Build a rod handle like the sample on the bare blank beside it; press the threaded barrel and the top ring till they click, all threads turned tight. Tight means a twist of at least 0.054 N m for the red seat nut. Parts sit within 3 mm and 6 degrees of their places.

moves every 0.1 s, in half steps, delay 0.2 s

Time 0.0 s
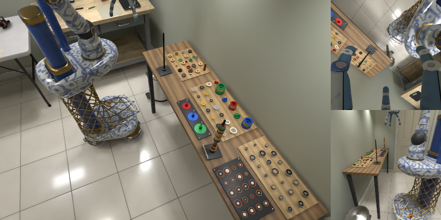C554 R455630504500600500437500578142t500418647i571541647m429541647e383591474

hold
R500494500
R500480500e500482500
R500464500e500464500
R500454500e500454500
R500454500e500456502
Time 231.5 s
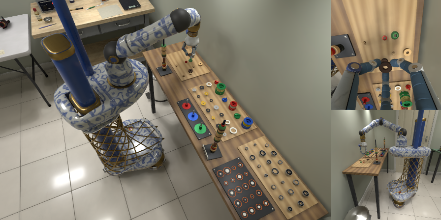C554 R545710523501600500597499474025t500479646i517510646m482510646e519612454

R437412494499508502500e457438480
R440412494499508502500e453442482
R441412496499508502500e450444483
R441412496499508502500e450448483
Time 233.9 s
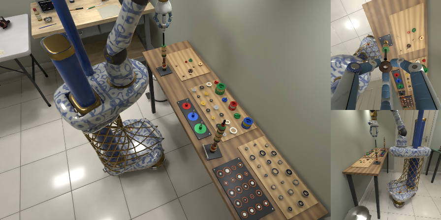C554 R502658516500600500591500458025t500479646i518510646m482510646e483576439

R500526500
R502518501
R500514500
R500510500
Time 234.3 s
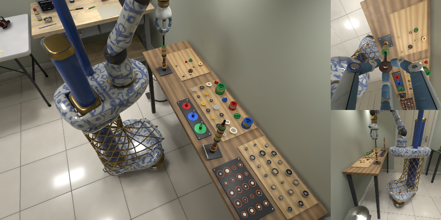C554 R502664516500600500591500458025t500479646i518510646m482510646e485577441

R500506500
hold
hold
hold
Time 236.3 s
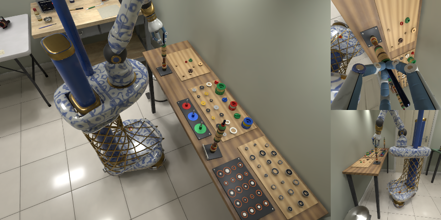C554 R500685517538591482582458462003t500491642i509502642m490502643e482577466

hold
Rm508498496
hold
hold
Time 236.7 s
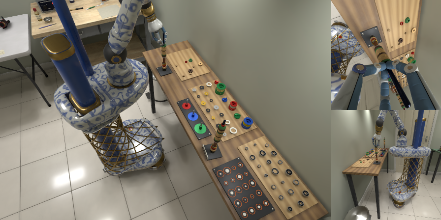C554 R500685517538591482582458462002t500492642i509503643m490502643e482577466

Rt500494503i501503501m501503500
Rt500492503i503504502m499505501
hold
Rt500491504i504505502m497505502
Rt500486504i509507502m491507502
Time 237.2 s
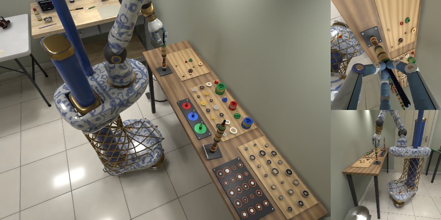C554 R500685517538591482582458462006t500490642i511504644m489504644e482577466

Rt500480504i514509502m486510502
Rt500479504i514508501m487508501
Rt500482504
Rt500494501
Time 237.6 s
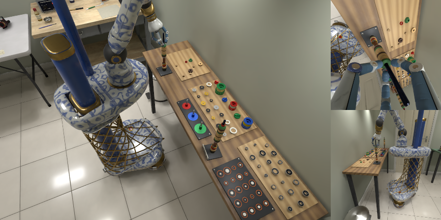C554 R500685517538591482582458462032t500477645i521512646m478512646e482577466

Rt500499500
hold
hold
R488496505
R474492511
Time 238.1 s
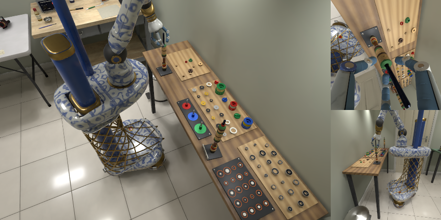C554 R500685517538591482582458462048t500468647i528516646m473516647e482577466

R468476513503500504500
R473456513506500510500
R487428504510500516500e461472446
R501412498510500523500e454472428
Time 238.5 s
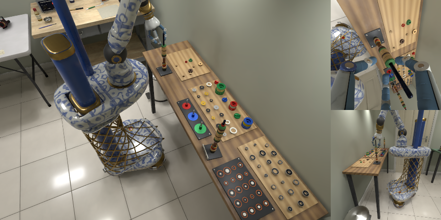C554 R496683519537591482583459462048t500468647i528516646m473516647e480576466

R522408496512498529500e475484426
R540414501515496532500e520504431
R568428508515494535500
R590444509513494532500
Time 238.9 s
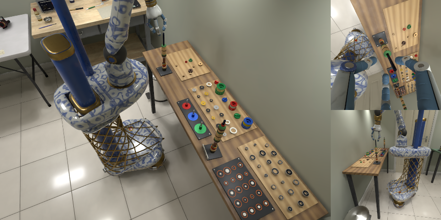C554 R496664520520597491589478460048t500468647i528516646m473516647e471571453

R599462491509496523500
R597472465505498512500e549530467
R587476437e525520457
R577480421e507510452
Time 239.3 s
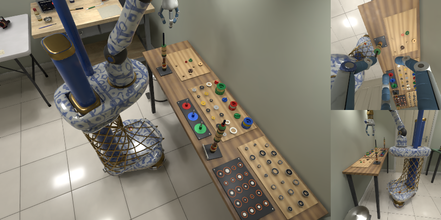C554 R513653519501600500592499462048t500468647i528516646m473516647e485577444

R568484414498502499500e496506448
R560488407e491506448
R554490402500504500500e486506445
R547492398e481506445
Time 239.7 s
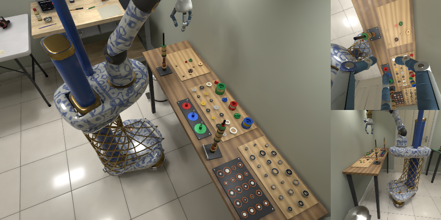C554 R528649505500600501592500461048t500468647i528516646m473516647e488580434

R539494396498504499500e479508446
R534496396497504501500e479508446
R527498392499504502500e476510447
R523500390499504502500e471510447
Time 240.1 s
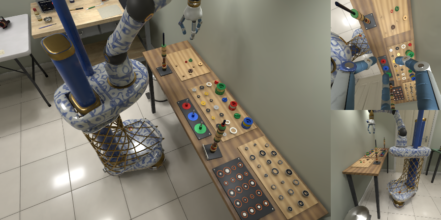C554 R538647481500600501591501459048t500468647i528516646m473516647e484581422

R517502389500504500500e471512448
R510504390499504502500e469514448
R504506389499504502500e467516451
R501510390499504502500e466516453
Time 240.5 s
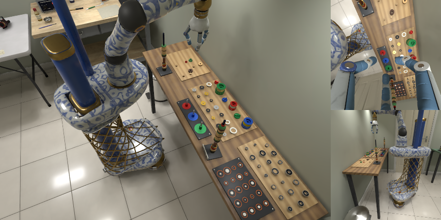C554 R542647460499600502590502457048t500468647i528516646m473516647e479584410

R497512390499504502500e465516455
R492514390499506502500e464518456
R485518391501506503500
R481520393500504504500
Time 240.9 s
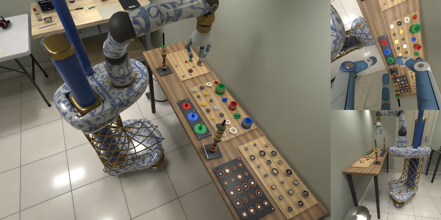C554 R542650434497600502589503454048t500468647i528516646m473516647e471588399

R479524394500504504500
R473528396500506504500e463526463
R468530397503506504500e463530463
R466534401502506505500e463528467
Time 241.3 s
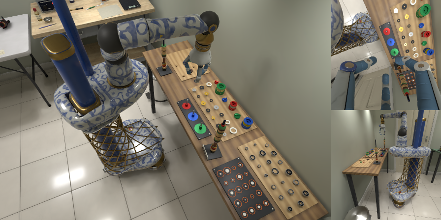C554 R539653413495600503587506451048t500468647i528516646m473516647e463592391

R461538405502506505500e466526471
R459542406502504505500e466528471
R455548409503504506500e467532472
R452552414503506508500e469534473
